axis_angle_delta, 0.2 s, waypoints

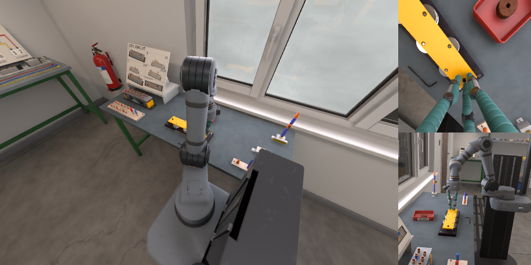R 224 -383 56, 0 -1 -100, 12 -99 1, 19. Base. Head -59 49. Camera -20 101 671, 34 -56 -75, -86 -51 0

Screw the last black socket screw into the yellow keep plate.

position: 0.0 0.0 0.0; rotation: 0.00 0.00 1.00 29.2
